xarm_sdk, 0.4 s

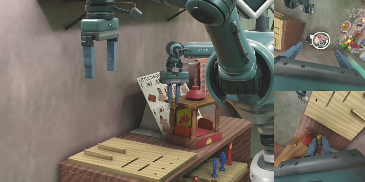R 404 -385 995, 0 0 -100, 84 54 1, 19. L 357 381 1234, 0 0 -100, 0 100 0, 110. Base. Camera -118 1357 1403, 36 -91 -20, -93 -37 0
right.set_servo_cartesian([404.1, -384.8, 994.6, 179.7, 0.0, 122.6])
right.set_gripper_position(144)
left.set_servo_cartesian([357.1, 381.1, 1234.4, -180.0, 0.0, -180.0])
left.set_gripper_position(850)
base.move(0.0, 0.0, 0.0)

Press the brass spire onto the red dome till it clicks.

right.set_servo_cartesian([378.2, -465.7, 1049.9, 179.9, 0.1, 122.6])
right.set_gripper_position(3)
left.set_servo_cartesian([357.1, 381.3, 1234.4, -180.0, 0.0, -180.0])
base.move(-0.1, -0.2, 0.0)
